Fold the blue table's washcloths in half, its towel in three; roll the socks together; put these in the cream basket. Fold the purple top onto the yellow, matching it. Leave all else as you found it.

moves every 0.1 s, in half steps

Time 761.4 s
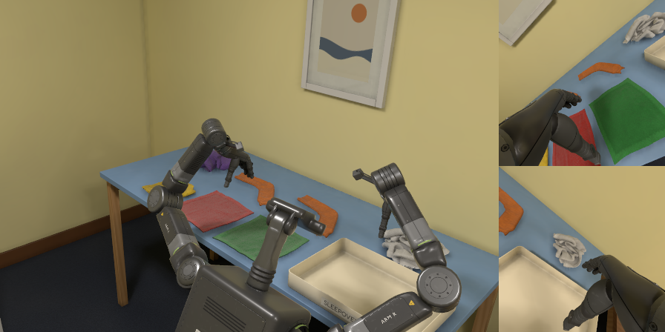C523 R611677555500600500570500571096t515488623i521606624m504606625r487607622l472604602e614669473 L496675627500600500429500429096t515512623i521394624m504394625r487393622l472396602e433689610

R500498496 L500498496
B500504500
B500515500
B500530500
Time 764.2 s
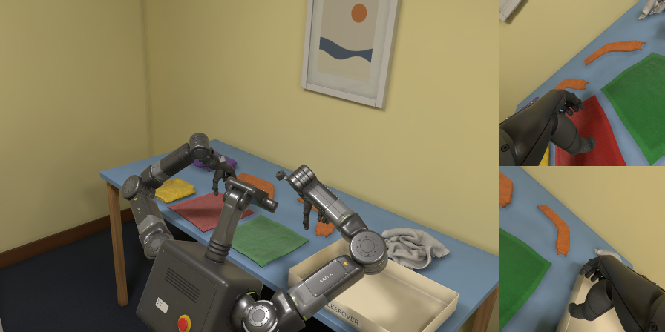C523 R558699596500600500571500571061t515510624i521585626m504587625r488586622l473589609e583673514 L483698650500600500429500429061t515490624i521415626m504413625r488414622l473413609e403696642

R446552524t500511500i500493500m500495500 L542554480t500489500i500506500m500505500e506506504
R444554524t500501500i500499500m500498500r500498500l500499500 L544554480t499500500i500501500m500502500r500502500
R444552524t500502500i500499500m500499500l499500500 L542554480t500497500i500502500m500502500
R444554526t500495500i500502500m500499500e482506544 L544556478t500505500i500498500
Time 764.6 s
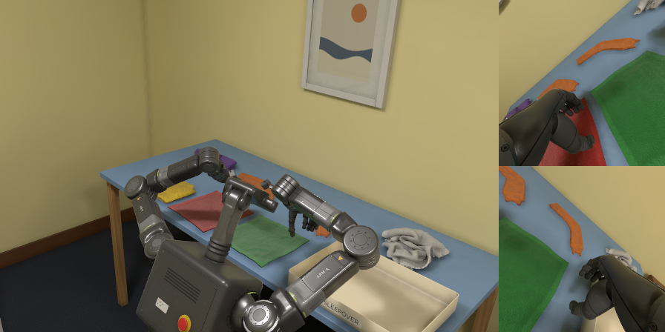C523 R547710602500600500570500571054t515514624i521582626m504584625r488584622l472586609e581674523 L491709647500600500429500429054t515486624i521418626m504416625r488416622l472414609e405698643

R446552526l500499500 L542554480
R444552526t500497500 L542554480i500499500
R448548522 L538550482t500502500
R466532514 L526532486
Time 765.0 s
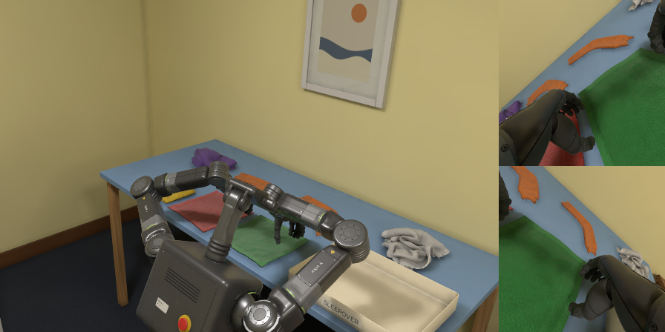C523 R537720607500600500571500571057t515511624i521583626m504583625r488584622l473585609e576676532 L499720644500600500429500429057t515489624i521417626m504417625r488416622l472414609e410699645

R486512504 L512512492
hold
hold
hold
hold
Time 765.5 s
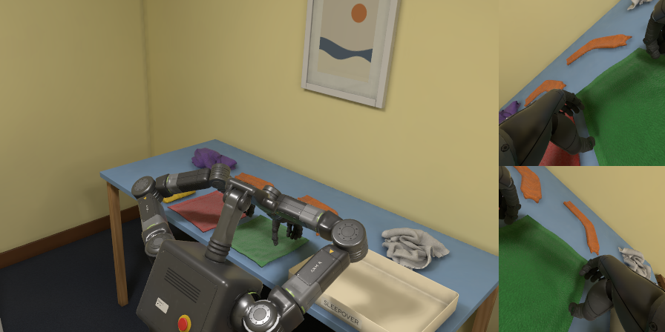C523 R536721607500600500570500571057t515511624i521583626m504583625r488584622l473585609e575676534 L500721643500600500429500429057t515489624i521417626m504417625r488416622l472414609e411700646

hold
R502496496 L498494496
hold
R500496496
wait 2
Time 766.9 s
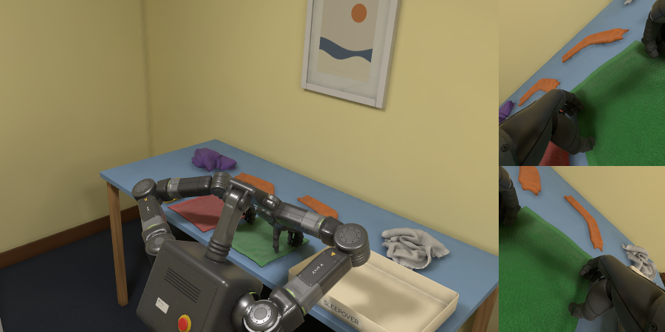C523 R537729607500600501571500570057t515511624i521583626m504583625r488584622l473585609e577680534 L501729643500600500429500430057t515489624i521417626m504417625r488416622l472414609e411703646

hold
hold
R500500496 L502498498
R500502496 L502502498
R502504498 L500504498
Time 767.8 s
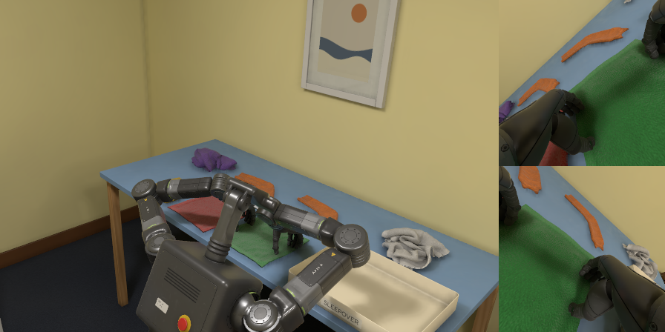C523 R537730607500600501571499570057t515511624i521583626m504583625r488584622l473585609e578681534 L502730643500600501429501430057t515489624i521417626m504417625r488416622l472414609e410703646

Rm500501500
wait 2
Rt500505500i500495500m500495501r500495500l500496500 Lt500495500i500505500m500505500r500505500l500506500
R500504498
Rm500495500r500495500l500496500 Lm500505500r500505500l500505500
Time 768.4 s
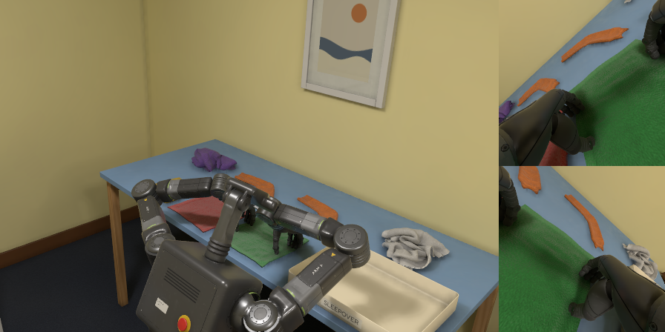C523 R537730607500600501571499570053t515512624i521580626m504580625r488580622l473582609e578681534 L502730643500600501429501430053t515488624i521420626m504420625r488420622l472419609e410703646

R498502496t500505500i500495500m500495500r500495500l500496500 Lt500495500i500505500m500505500r500505500l500506500
Ri500495500m500495500r500495500l500496500 Li500505500m500505500r500505500l500506500
Rt500505500i500494500m500495500r500495500l500496500 Lt500495500i500505500m500505500r500505500l500506500
Rt500505500i500494500m500495500r500495500l500496500 Li500506500m500505500r500505500l500506500
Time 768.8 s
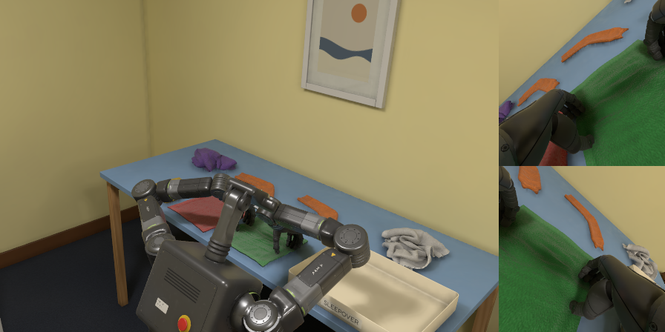C523 R537730607500600501571499570045t515515624i521575626m504575625r488574622l473578609e578681534 L502730643500600501429501430046t515485625i521424626m504425625r488426622l472426609e411703646

R500504498t500505500i500494500m500495500r500495500l500496500 Lt500495500i500506500m500505500r500505500l500505500
Rt500505500i500494500m500495500r500495500l500496500 Lt500495500i500506500m500504500r500505500l500505500
Rt500505500i500493500m500495500r500495500l500496500 Lt500494500i500506500m500504501r500505500l500505500
Rt500505500i500493500m500495500r500495500l500495500 Lt501494500i500507500m500504501r500505500l500505500
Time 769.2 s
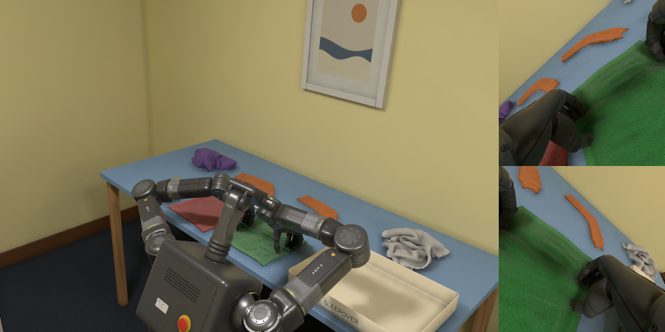C523 R537730607500600501571499570035t515518625i521569626m504569625r488568622l472573609e578681535 L502730643500600501429501430037t514482625i521430626m504430625r488432622l472432609e411703646

Rt500506500i500493499m500495500r500495500l500495500 Lt501494500i500507500m500505500r500505500l501505500
Rt500506499i500493499m500495500r500495500l500495500 Lt500494500i500507500m500506500r500505500l501505500
Rt500507499i500493499m500495500r500495500l500495500 Lt500493500i500507500m500506500r500505500l500505500
Rt500506500i500495500m500496500r500495500l500495500 Lt500493500i500507500m500505500r500505500l500505500
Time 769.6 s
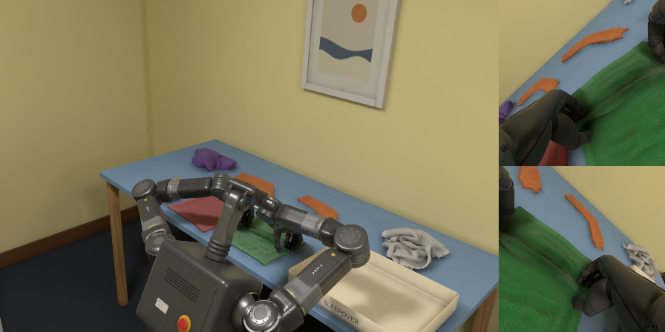C523 R537730607500600501571500570023t515523624i521561625m504563625r488562622l472566609e578681535 L502730643500600501429501430024t515477625i521437626m504437626r488438622l473439609e410703646

Rt500505500i500496500m500496500r500495500l500494500 Lt500493499i500508499m500505499r500505500l500505500
Rt500505500i500495500m500496500r500494500l500494500 Lt500492499i500508499m500505500r500505500l500505500
Rt500506500i500495500m500496500r500494500l500494500 L498502498t500492499i500508499m500505500r500505500l500505500
Rt500507500i500494500m500496501r500494500l500494500 L498502498i500507499m500504500r500505500l500505500
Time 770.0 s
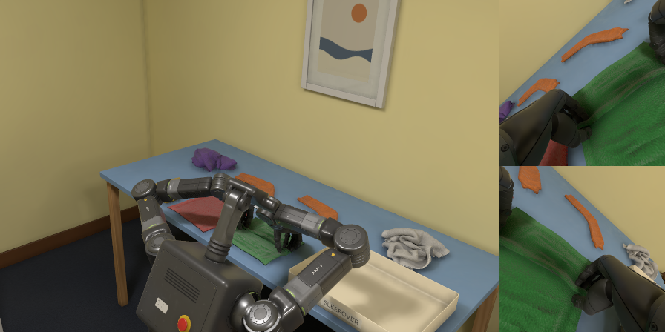C523 R537730607500600501571500570016t515526625i521557626m504558625r488555622l472559609e578681535 L502730643500600501429501430012t515471625i521445626m504443625r488444622l472445609e410703646

Rt500508500i500494500m500496501r500494500l500494500 L500504498t500493500i500507499m500505500r500505500l500505500
R500504496t500502499i500493499m500495500r500494500l501494500 L500504498t500493500i500506499m500504500r500506500l500505500
Ri500493498m500494499l501494500 Lt500497499m500504500r500506500
R500504496m500494499 Li500502499m500505500
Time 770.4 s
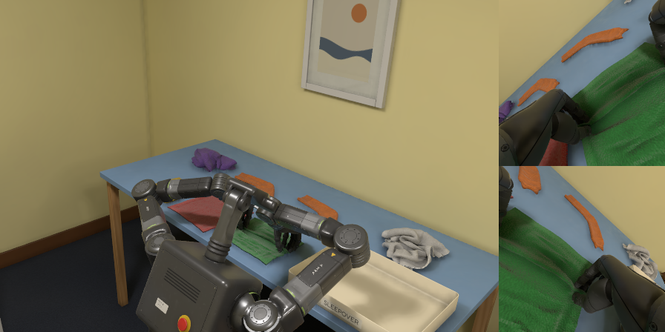C523 R537730607500600501571499570008t515529625i521551626m504553626r487548622l472552610e578681534 L502730643500600501429501430006t515469626i521449626m504447626r487451622l472451609e411703646

Rm500495500 Lm500505500
Rm500495500 Lm500505499
R498504496t500514497i499494498m500498498 Lt501484496i499507497m500502498
Rt502526492i498488495m500495496 Lt502473491i498514495m500504497
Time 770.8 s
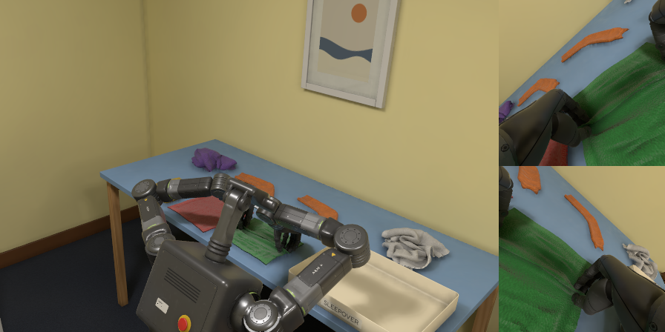C523 R537730607500600501571499570006t516528624i521548625m504549626r488547622l473549610e578681534 L502730643500600501429501430005t516470625i521449625m504450626r488453622l472451609e411703646

Rt503534486i498484492m501493495 Lt503465485i498518492m501507495
Rt503532487i498483492
Rm501492496 Lt504467485i498519491
hold
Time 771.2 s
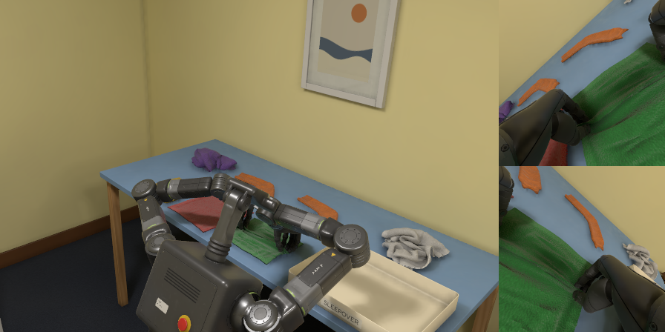C523 R537730607500600501571499570001t517533624i521549625m505549625r488547622l473549610e578681534 L502730642500600501429501430002t515467624i521449626m505449625r488453622l472451609e411703646

R500506498t502531487i497482491m499491496 L498506498t504467486
Ri497481491 Lm499509496
R500504498m500491496
Rt502532486m502491496
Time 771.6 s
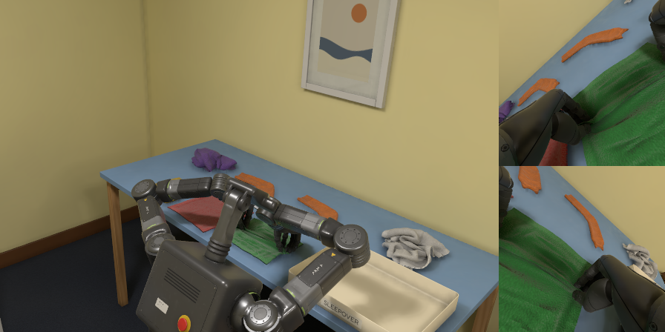C523 R537730607500600501571499570000t517533624i522549625m503547624r488547622l473549610e578681534 L502730642500600501429501430002t517466625i523449626m504450625r488453622l472451609e410703646

L500504498t502466485i496520491
hold
hold
Lt503465485m502509496
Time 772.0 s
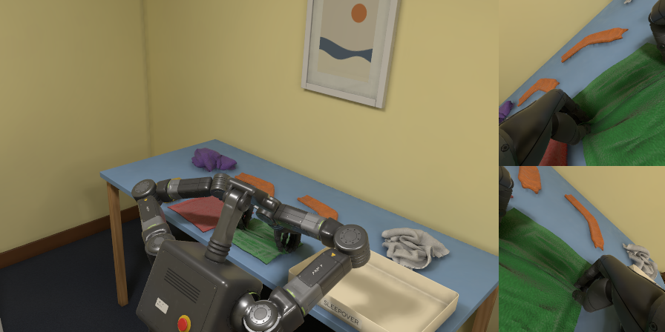C523 R537730607500600501571499570000t517533624i522549625m505547625r488547622l473549610e578681534 L502730642500600501429501430002t516467625i521450626m503450625r488453622l472451609e411703646

hold
hold
Lm501510495
hold
hold
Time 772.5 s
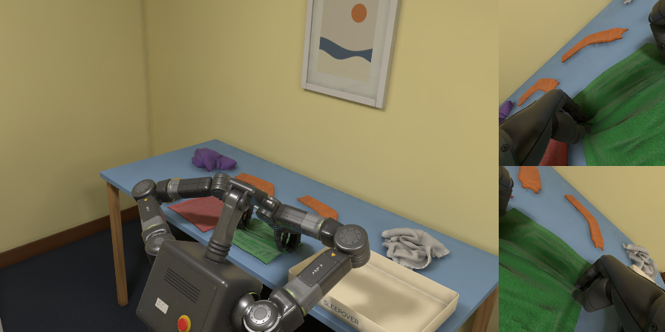C523 R537730607500600501571499570000t517533624i522549625m505547625r488547622l473549610e578681535 L502730642500600501429501430002t516467625i521449626m505450626r488453622l472451609e411703646

L498504498i497520490
hold
hold
hold
R500490498 L500490498
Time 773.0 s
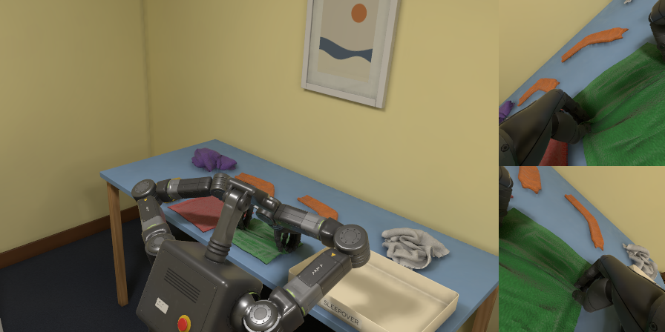C523 R537730607500600501571499570000t517533624i522549625m505547625r488547622l473549610e578681535 L501730642500600501429501430002t517466625i522448626m506450626r488453622l472451609e410703646

R500476498 L500476498
R498464498 L500464498
R498458496 L498458498
R498460496 L498460496
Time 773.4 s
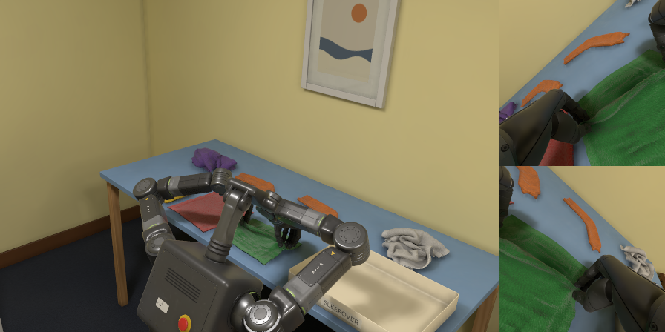C523 R537725607500600501571500570000t517533624i522549625m505547625r488547622l473549610e577678534 L501724643500600501429500430001t517465625i522448626m506450626r488453622l472451609e412701646

R500462498 L500462498
R500464498 L502462498
R500462498 L500462498498500500500
R502460496 L500462498
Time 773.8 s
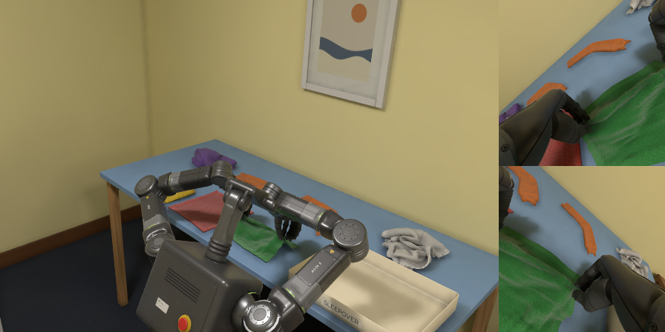C523 R537717607500600501571500570000t517533624i522549625m505547625r488547622l473549610e575675533 L501717643500600500429500430001t517465625i522448626m506450626r488453622l472451609e414699646

R500462496498498500500 L500462498
R500462498 L500464498
R500464498 L500462498e512482498
R500464498 L500462498e508478496
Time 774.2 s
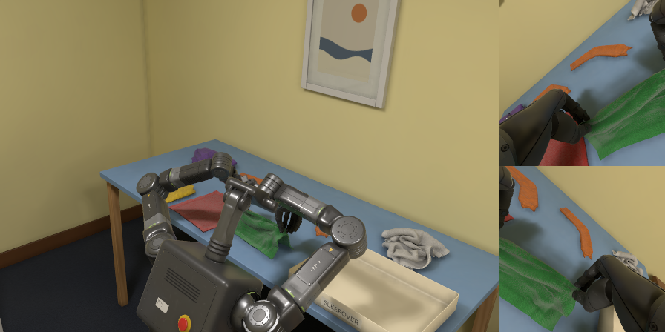C523 R537710607500600500571500571000t517533624i522549625m505547625r488547622l473549610e574672532 L501710643500600500429500430001t517465625i523448626m506450626r488453622l472451609e416696646

R500462498 L500462498e510482498
R500462498 L500464498500498500500e514482498
R500462498 L500462498e514482498
R500464496 L500462498
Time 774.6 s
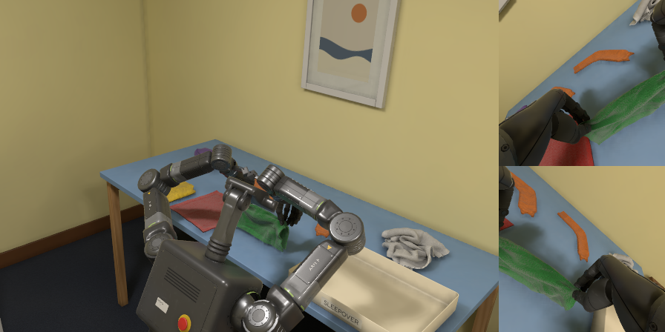C523 R537702607500600500570500571000t517533624i522549625m505547625r488547622l473549610e572669531 L501702643500600500430500429001t517465625i523448626m506450626r488453622l472451609e417691646

R502462498 L502462498
R500460498 L500462498
R500462498 L500462496
R500462496 L500462498
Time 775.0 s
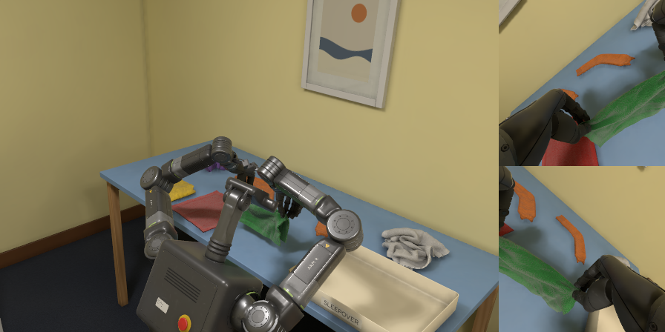C523 R537695607500600500570500571000t517533624i522549625m505547625r488547622l473549610e570666531 L501695643500600499430500429001t517465625i523448626m506450626r488453622l472451609e420688645

R500462496 L500460498
R500462498 L500462498
R500464498 L500464496
R500476498 L500476498
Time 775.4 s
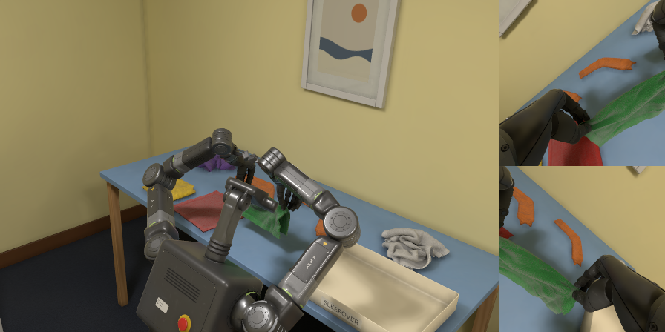C523 R537688607500600500570500571000t517533624i522549625m505547625r488547622l473549610e567663531 L501688643500600500430500429001t517465625i523448626m506450626r488453622l472451609e423685645

L500488498
R500498498
hold
hold
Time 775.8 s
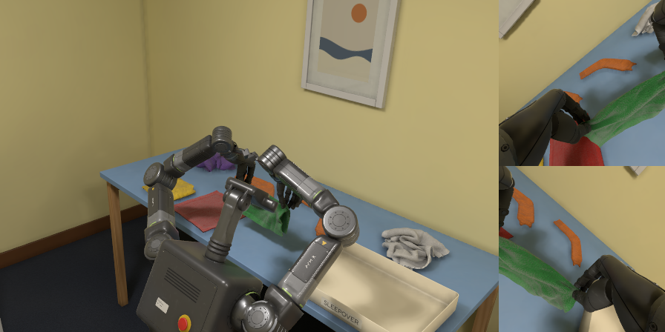C523 R537687607500600500571500571000t517533624i522549625m505547625r488547622l473549610e567663531 L501687643500600499430500429001t517465625i523448626m506450626r488453622l472451609e423684645

R500498496
L500498496
R500498494
L500498496
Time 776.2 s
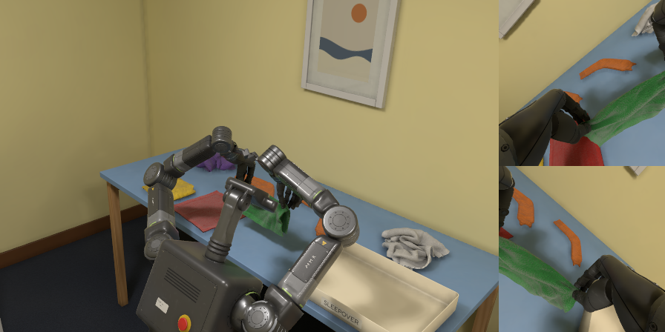C523 R537687607500600500570500571000t517533624i522549625m505547625r488547622l473549610e567663530 L501687643500600500430500429001t517465625i523448626m506450626r488453622l472451609e423684645

R500498496 L500498496
hold
hold
hold
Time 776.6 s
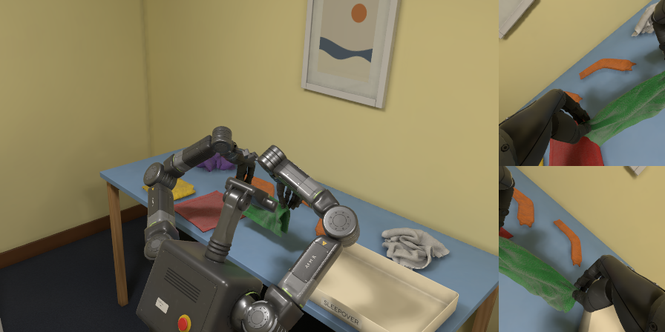C523 R537687607500600500570500571000t517533624i522549625m505547625r488547622l473549610e567663530 L501687643500600500430500429001t517465625i523448626m506450626r488453622l472451609e423684645

B500499500
B500491500
B500476500
B500461501
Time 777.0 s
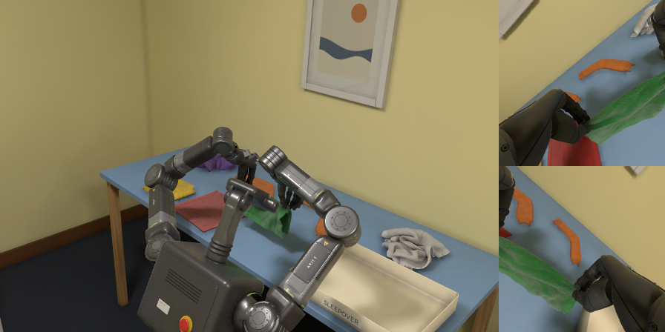C523 R539687605501600499570500571000t517533624i522549625m505547625r488547622l473549610e570663527 L504687641501600499430500429001t517465625i523448626m506450626r488453622l472451609e427684641

B500451500
B500448500
B500454500
B500466501
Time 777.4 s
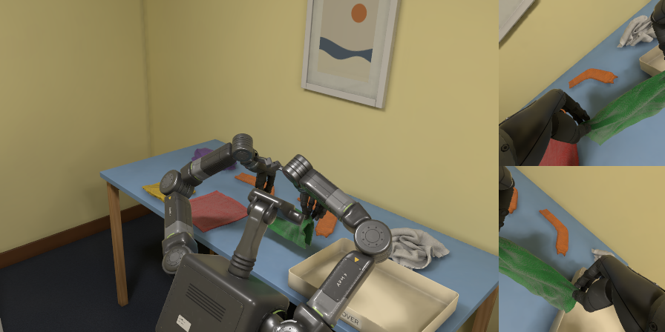C523 R556687588499600500570500571000t517533624i522549625m505547625r488547622l473549610e586663512 L521687623500600500430500429001t517465625i523448626m506450626r488453622l472451609e442684626

B500483500
hold
hold
hold
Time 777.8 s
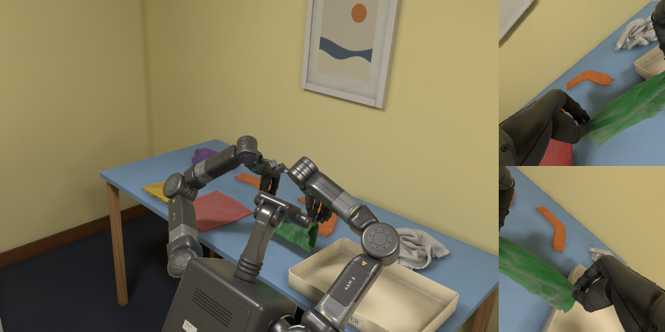C523 R558687586500600500570500571000t517533624i522549625m505547625r488547622l473549610e588663509 L522687622500600499430500429001t517465625i523448626m506450626r488453622l472451609e444685623

hold
hold
hold
hold
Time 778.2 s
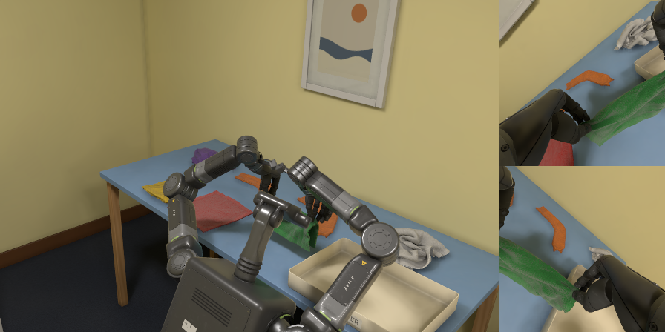C523 R558687586500600500570500571000t517533624i522549625m505547625r488547622l473549610e588663509 L523687621500600500430500429001t517465625i523448626m506450626r488453622l472451609e444684623

hold
hold
hold
R520492480502500498500 L520492480502500498500
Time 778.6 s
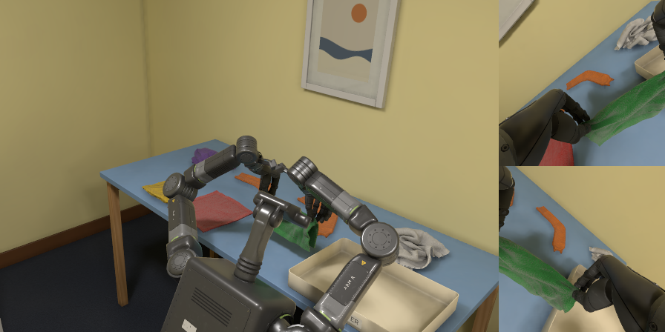C523 R558687586500600500570500571000t517533624i522549625m505547625r488547622l473549610e588663509 L523687622500600500430500429001t517465625i523448626m506450626r488453622l472451609e444684623

R542488466504500496500 L540488466504500496500
R556486456506500496500 L554484456506500496500
R556488456504500496500 L554486456506500496500
R552488460504500496500 L552488460504500496500
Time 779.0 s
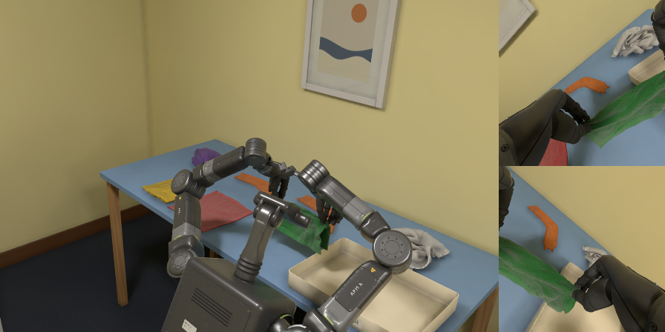C523 R568685579503600503570496571000t517533624i522549625m505547625r488547622l473549610e595664501 L532685615503600503430504429001t517465625i523448626m506450626r488453622l472451609e453680623

R554488460504500496500 L552488462504500494500
R554488460504500496500 L554488462506500494500e546476488
R556490460504500494500 L556490462506500496500i496522490e546478488
R556492462504500494500 L556490462506500496500e550478486
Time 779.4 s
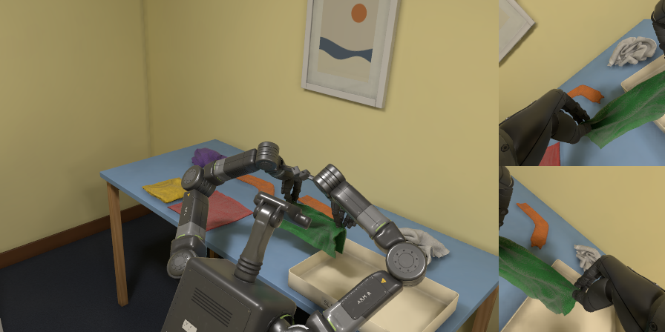C523 R579683572506600506570492571000t517534624i522549625m505547625r488547622l473549610e601667491 L543683608506600506430508429001t517465625i522448626m506450626r488453622l472451609e462675620

R556494464506500494500 L554492464504500496500e550482486
R558496464 L554496464504502494500e550484484
R556496466504502496500 L554496466504500494500
R558496466506502494500 L558496464506500494500
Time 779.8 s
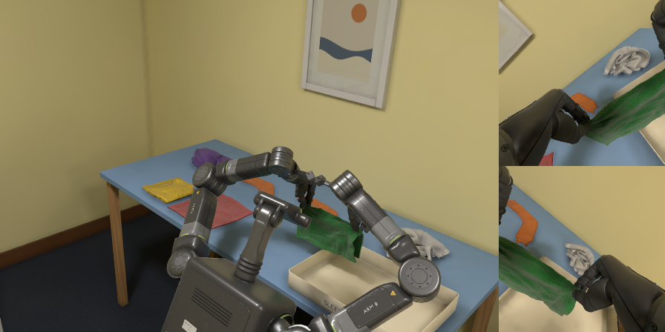C523 R590683565509599509570488570000t517534624i522549625m505547625r488547622l473549610e606671482 L554682601509599509430513430001t517466625i522449626m506450626r488453622l472451609e472672617

R558498464508500492500 L558498464508500492500
R564498462508500492500 L564500462508500492500
R570498462508500492500 L568500462508500492500
R572500462508500492500 L572500464508500492500e558490470
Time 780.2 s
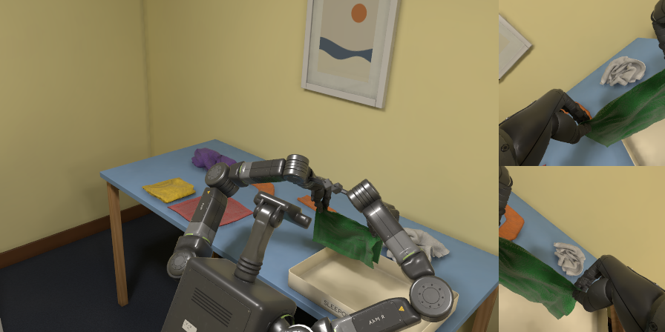C523 R604683558514598514569480569000t517534624i522549625m505548625r488547622l473549610e611676471 L567682594514598514431519431001t517465625i522448626m506450626r488453622l472451609e483669612

R572502462508500492500 L572502464508500490500e558490466
R570502466508500490500 L568502466508500490500e554492466
R566502470508500490500 L566502470510500490500
R562502474508500492500 L560502474510500490500
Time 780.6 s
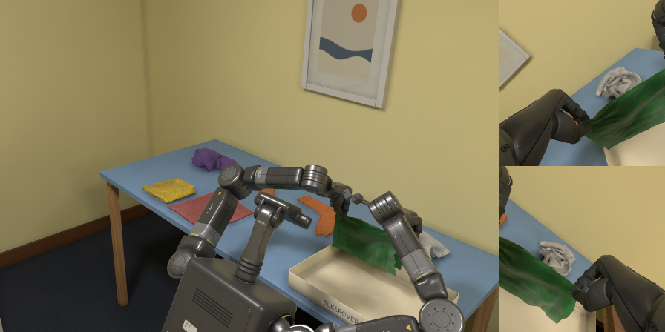C523 R619683552520596519568472568000t517534624i522549625m505548625r488547622l473549610e613683460 L582683587519596520432527432001t517465625i522448626m506450626r488453622l472451609e494667605

R556502478508500492500 L556504478508500490500
R548502484510500492500 L546504486508502492500
R538506492510500490500 L536506492508502492500
R526516498508500492500e502522474 L526516500508500492500
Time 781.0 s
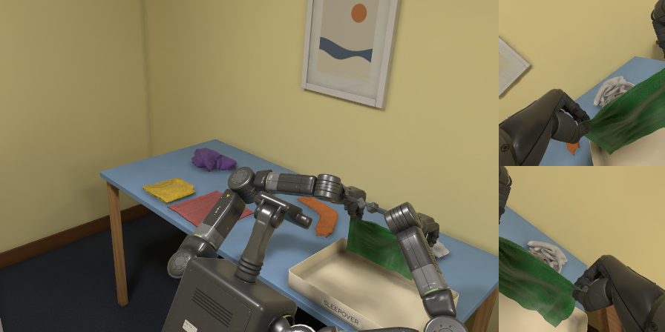C523 R629685548525594525566465566000t517534624i522549625m505548625r488547622l473549610e614689454 L593684584524594525433535434001t517465625i522448626m506450626r488453622l472451609e501668601

R516528502506500492500e502522478 L518530504506500492500
R512550506506500494500e504530480 L512550506506500492500
R508562506506500494500e504536476 L508562506506500492500
R504546504 L502546504
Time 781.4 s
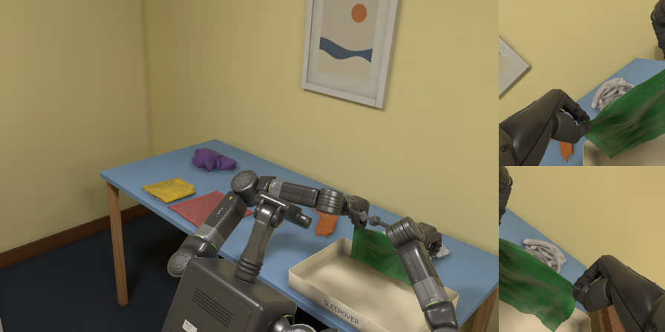C523 R633694549529591529564459565000t517534624i522550625m505548626r488547622l473549610e615694449 L597694585529591529435541436001t517465625i522448626m506450626r488453622l472451609e503672603

L498520502
hold
hold
hold
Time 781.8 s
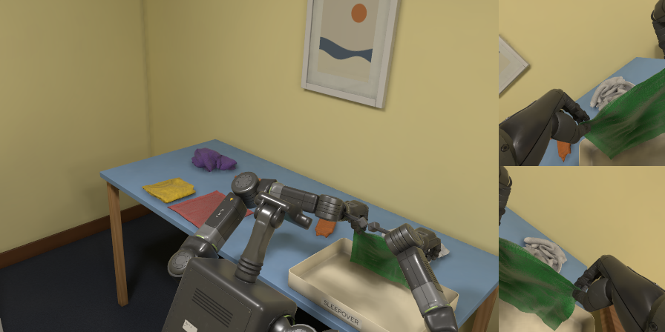C523 R633696550529591530564458564000t517534624i522550625m505548626r488547622l473549610e615696448 L597696586530591530436542436001t517465625i522448626m506450626r488453622l472451609e503673604

L498498500
hold
R496496502 L496496502
R496496504
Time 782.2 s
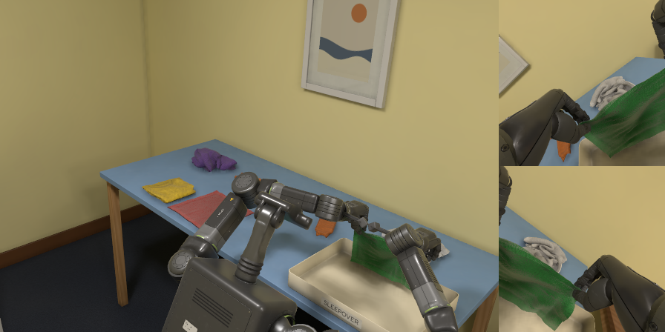C523 R633696550529591530564458565000t517534624i522550625m505548626r488547622l473549610e615696448 L597696586530591530436542436001t517465625i522448626m506450626r488453622l472451609e503673604

hold
hold
hold
hold
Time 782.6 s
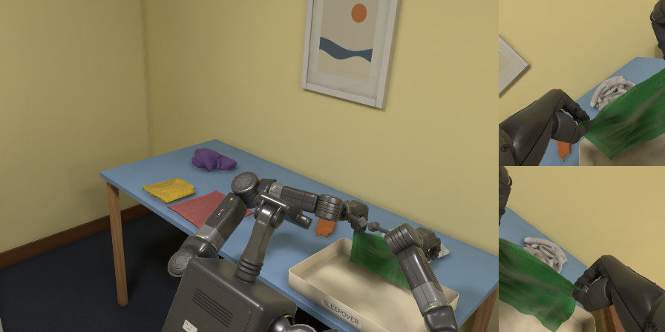C523 R633696550529591530564458564000t517534624i522550625m505548626r488547622l473549610e615696449 L597696586530591530436542436001t517465625i522448626m506450626r488453622l472451609e503673604

hold
hold
hold
hold
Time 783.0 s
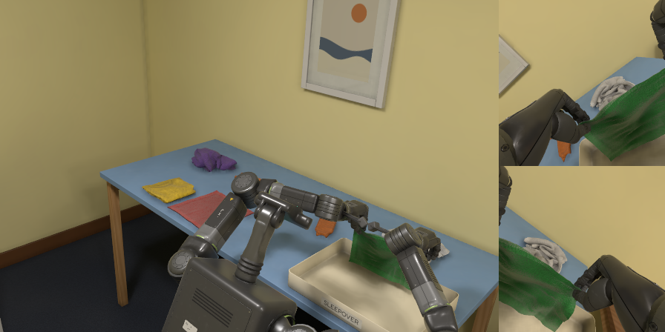C523 R633696550529591530564458564000t517534624i522550625m505548626r488547622l473549610e615696449 L597696586530591530436542436001t517465625i522448626m506450626r488453622l472451609e503673604

hold
hold
hold
hold
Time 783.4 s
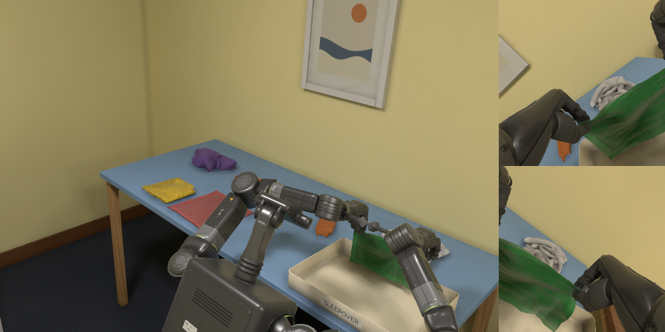C523 R633696550529591530564458564000t517534624i522550625m505548626r488547622l473549610e615696449 L597696586530591530436542436001t517465625i522448626m506450626r488453622l472451609e503673604

hold
hold
hold
hold
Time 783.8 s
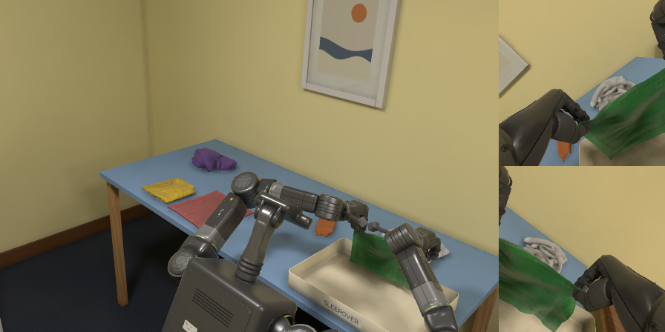C523 R633696550529591530564458564000t517534624i522550625m505548626r488547622l473549610e615696449 L597696586530591530436542436001t517465625i522448626m506450626r488453622l472451609e503673604

hold
hold
R498500500 L498500502e500496498
Le498496500
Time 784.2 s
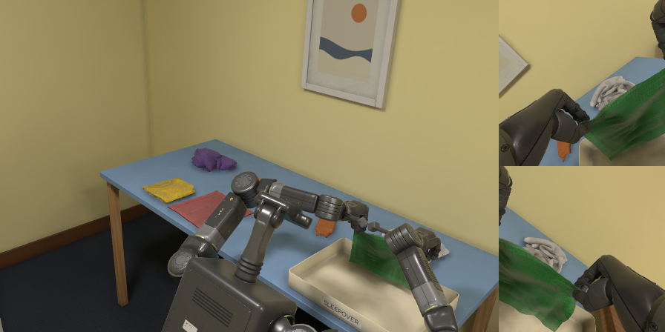C523 R633697550529591530564458565000t517534624i522550625m505548626r488547622l473549610e615695448 L597697586530591530436542436001t517465625i522448626m506450626r488453622l472451609e503673604

hold
R498500500e496488494 L496500500e498492498
Re494482492 Le498484496
Re492474488 L496498500e496478494
